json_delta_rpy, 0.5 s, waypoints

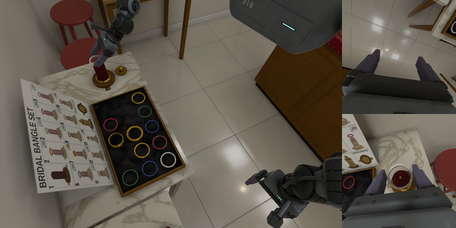R 420 -533 154, 71 -24 -66, -32 -95 0, 67. L 376 325 228, 3 -4 -100, -12 -99 3, 94. Base. Camera 643 169 829, -37 -33 -87, -73 68 5

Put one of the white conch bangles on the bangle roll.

{"right": {"position": {"x": -0.8, "y": 1.2, "z": -70.5}, "grip": 0.66}, "left": {"position": {"x": 0.0, "y": 0.4, "z": -0.1}}, "base": {"forward": 0.1, "left": -0.1, "turn_left": 0.0}}
